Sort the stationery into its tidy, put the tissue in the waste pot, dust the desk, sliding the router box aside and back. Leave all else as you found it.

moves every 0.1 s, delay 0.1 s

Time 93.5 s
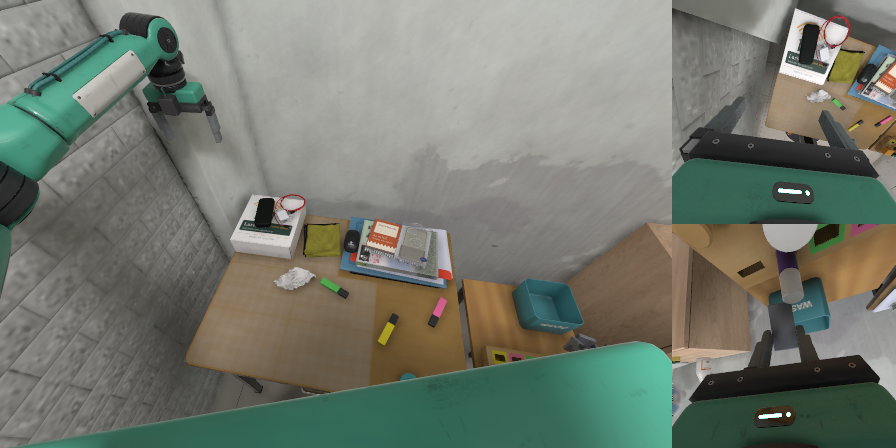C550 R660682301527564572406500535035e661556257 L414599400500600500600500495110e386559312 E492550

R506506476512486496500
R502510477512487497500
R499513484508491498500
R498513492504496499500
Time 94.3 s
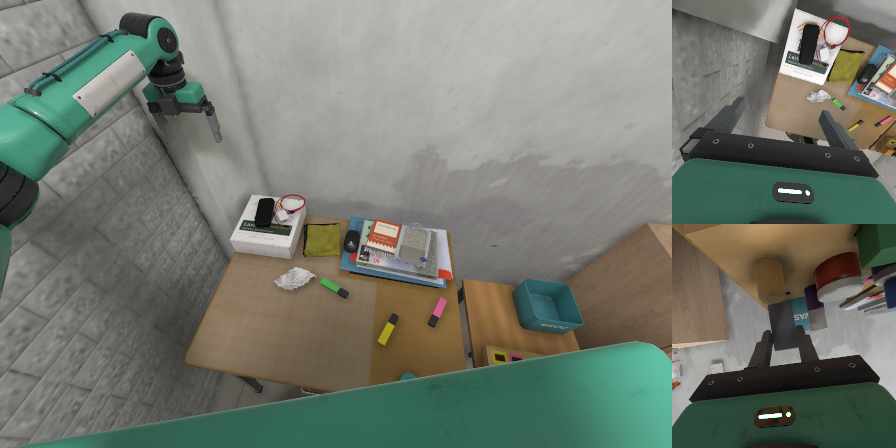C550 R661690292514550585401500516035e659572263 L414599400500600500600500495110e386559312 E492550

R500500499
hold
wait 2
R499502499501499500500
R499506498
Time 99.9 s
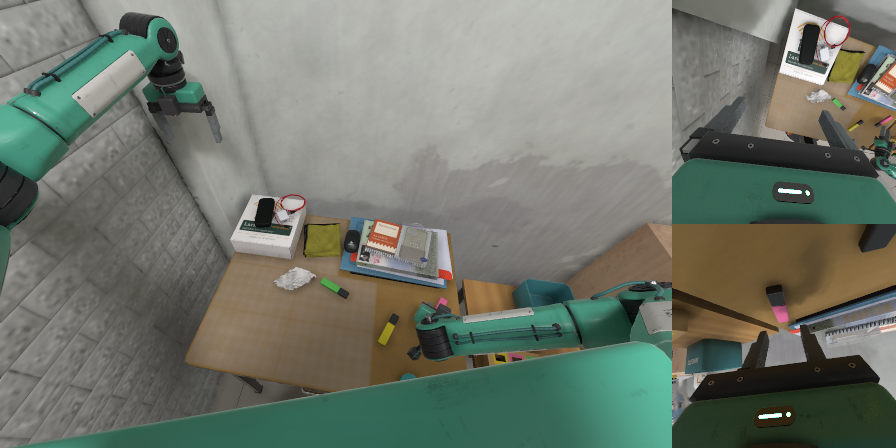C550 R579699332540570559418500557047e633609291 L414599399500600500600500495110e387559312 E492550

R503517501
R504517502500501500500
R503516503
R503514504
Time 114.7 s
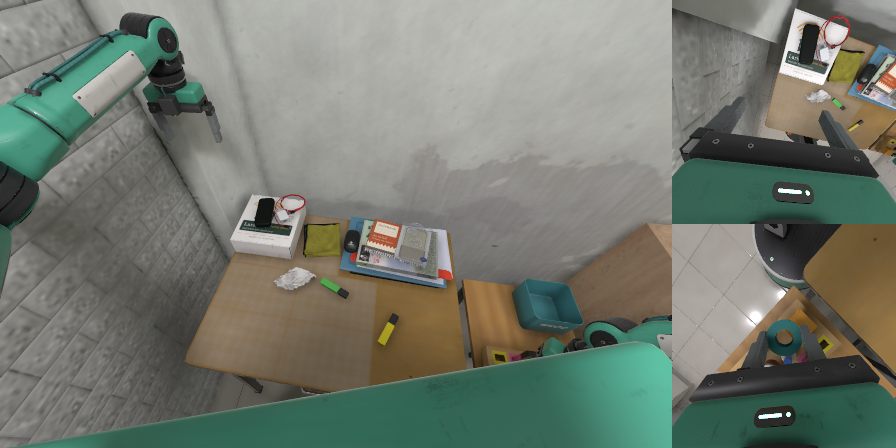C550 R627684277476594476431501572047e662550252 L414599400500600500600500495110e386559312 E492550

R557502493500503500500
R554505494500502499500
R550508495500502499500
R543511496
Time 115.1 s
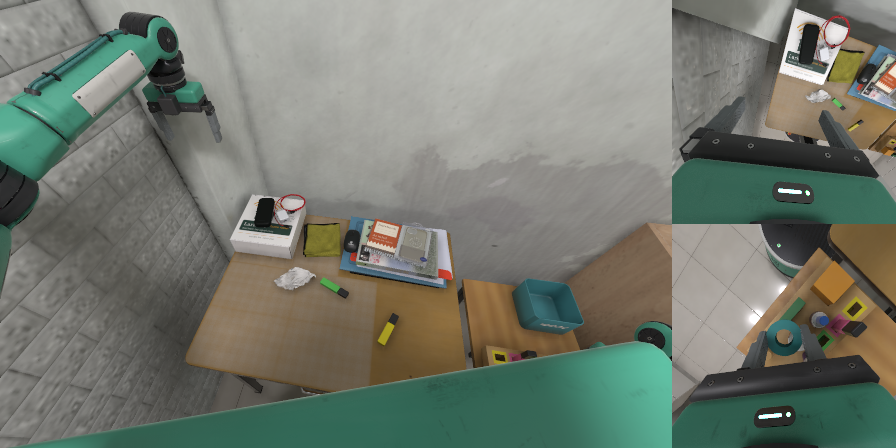C550 R650686275474594476434501575047e662549250 L414598400500600500600500495110e386559312 E492550

R528513497501501499500
R513514497
R503511498
R500507499
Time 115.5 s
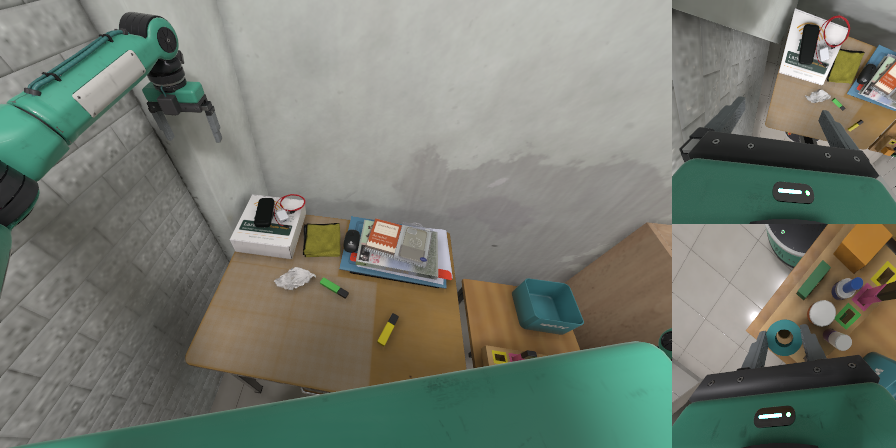C550 R658691274475594477434500576047e661553254 L413598400500600500600500495110e386559312 E492550

R500503499
R500502499
hold
R499499499
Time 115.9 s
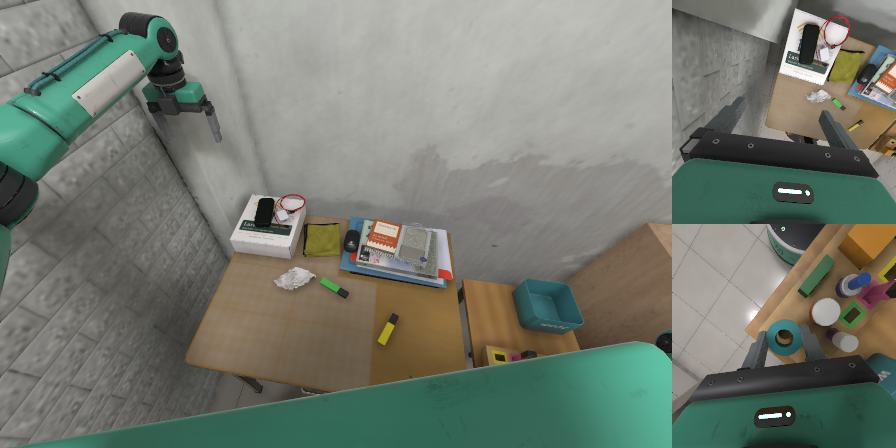C550 R658693274475594477434501575047e662554255 L413598400500600500600500495110e386559312 E492550

hold
hold
R498502498500500501500
R496504497
R497505497
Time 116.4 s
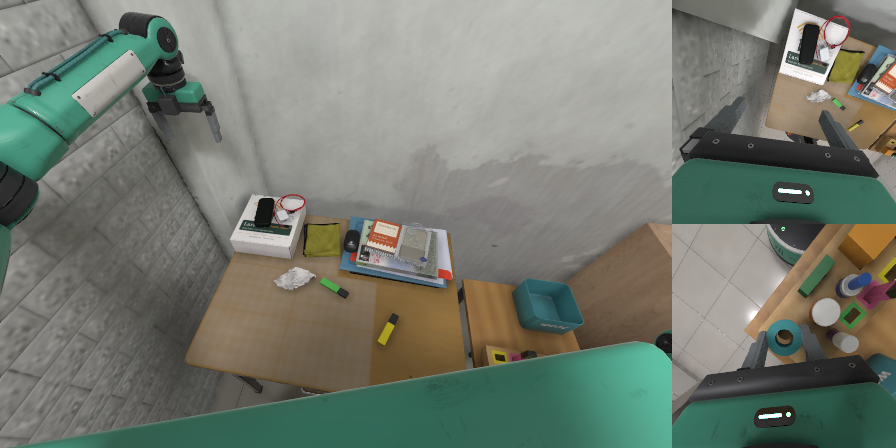C550 R657694274474594477434500576047e661555256 L413598400500600500600500495110e386559312 E492550

R499503498
R499504499
R499505499
R499509499
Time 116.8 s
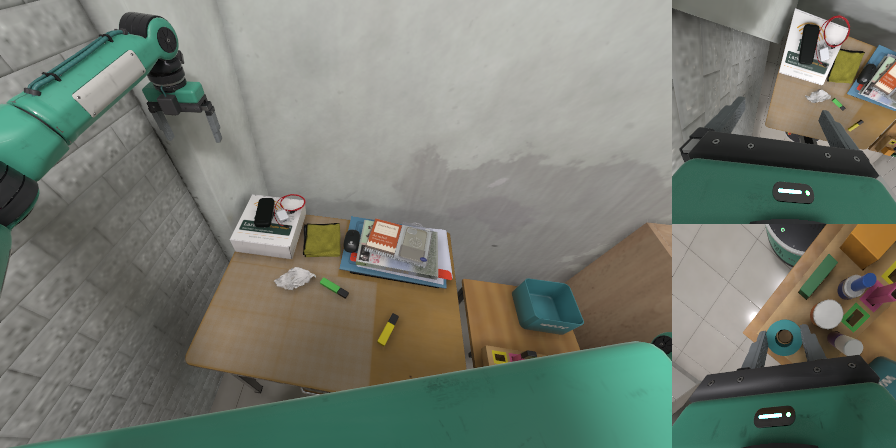C550 R657696273474594477434500575047e661557257 L414598400500600500600500495110e386559312 E492550

R500512499
R500513499
R499511499
R499506499
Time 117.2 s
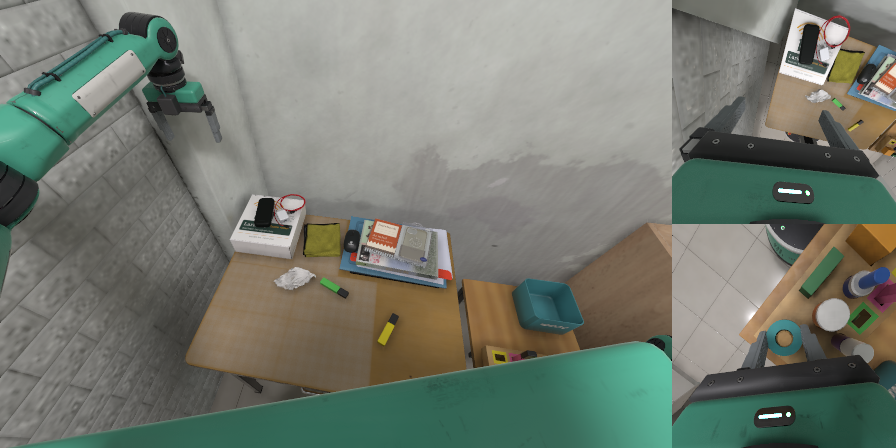C550 R657701273474594477435500576047e661561261 L413598400500600500600500495110e386559312 E492550

R499502499
hold
hold
R500499499500500500510
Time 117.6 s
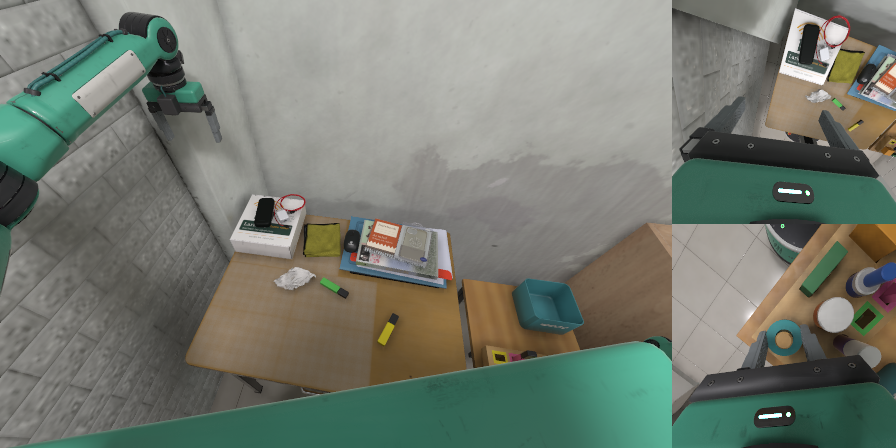C550 R657702273474594477434500575047e661562261 L414598400500600500600500495110e386559312 E492550

hold
R499498499
R501490500
R502481502
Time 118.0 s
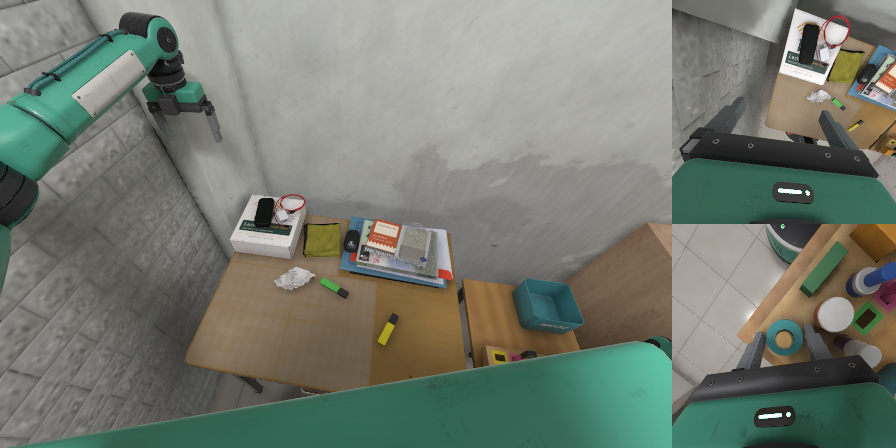C550 R657701273474594477434500576057e661561260 L413598400500600500600500495110e386559312 E492550

R503475503
R502473504500501500500
R494472506499505501500
R483471510499508502500
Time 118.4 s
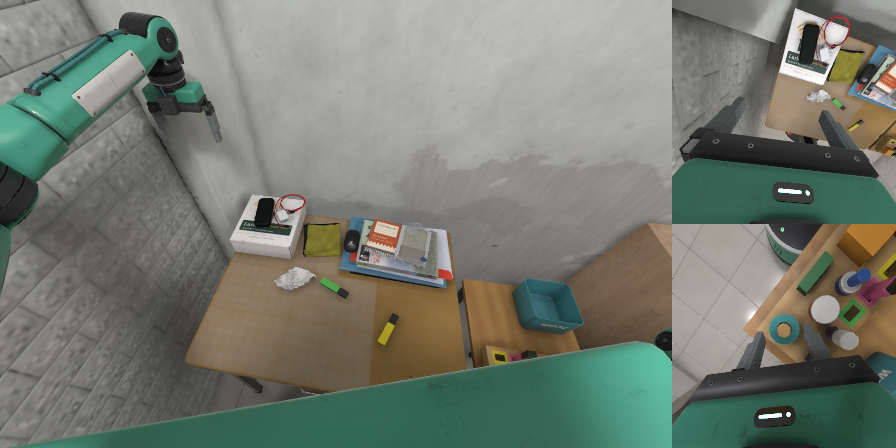C550 R658690276473594477437500577057e662553254 L413598400500600500600500495110e386559312 E492550

R467473514499511503500
R455477517498513503497e500492490
R449482520498514503500e500498496
R447486522498513503500e500503501
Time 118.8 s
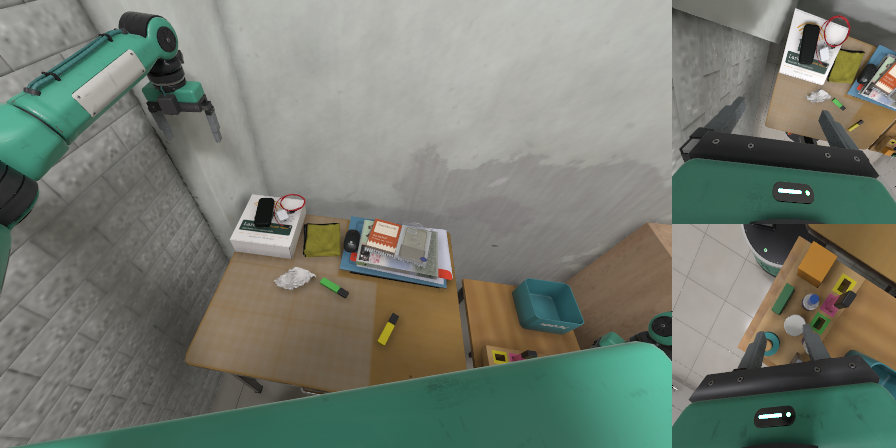C550 R641681283466592481451500587054e662548249 L413598400500600500600500495110e386558312 E492550

R448490523499512503500
R447493524499512504500
R447495525499513504500
R447498525499512503496
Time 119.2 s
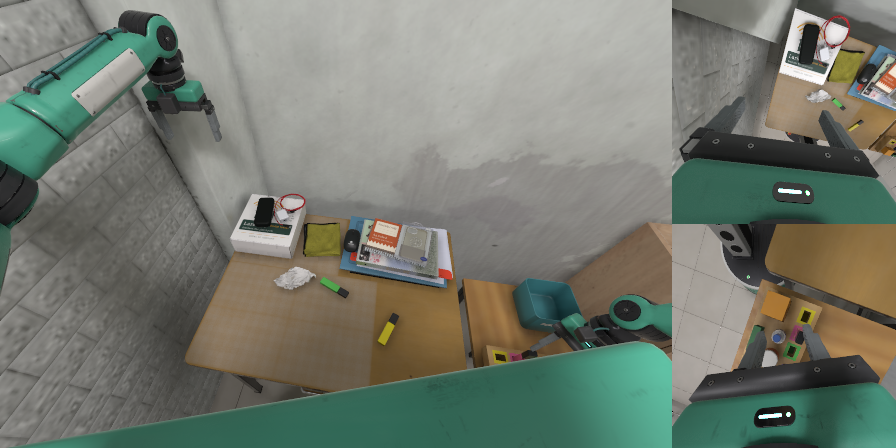C550 R620678294459590486468500595054e662551253 L414598400500600500600500495110e386558312 E492550

R447500524499512503500
R448501525500512503500
R449503525500512503500
R448504526500511503500
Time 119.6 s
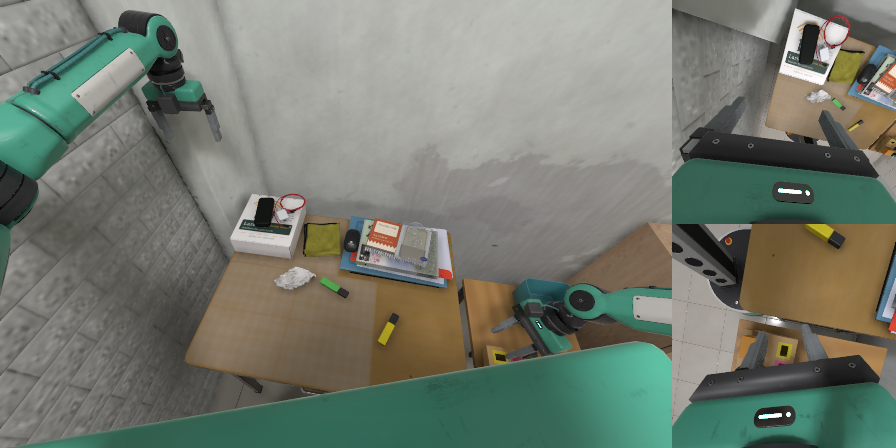C550 R598679305454588493484500599050e661559262 L414598400500600500600500495110e386558312 E492550

R449505526500511503500e492524531
R449504526500511503496
R449505526500511503500
R450506524500511503500
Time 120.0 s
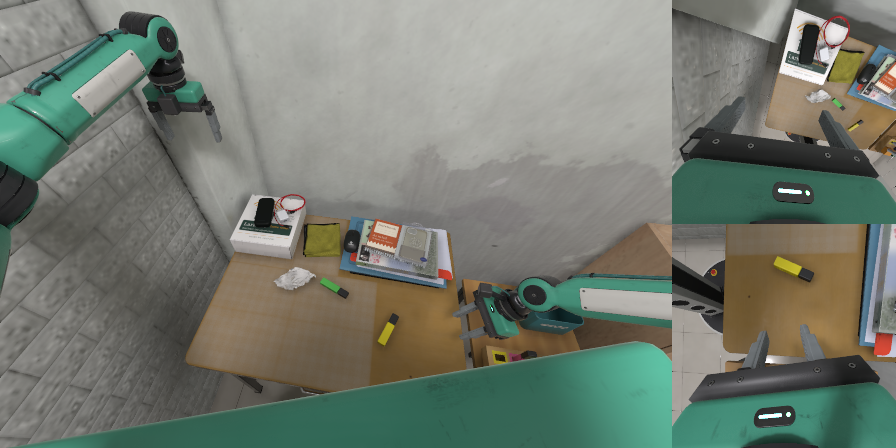C550 R577682316450586500500500600046e657570274 L414599400500600500600500495110e386559312 E492550

R449506525500511503500
R449506525500511503500
R449506525500512502500
R450506524501512502500
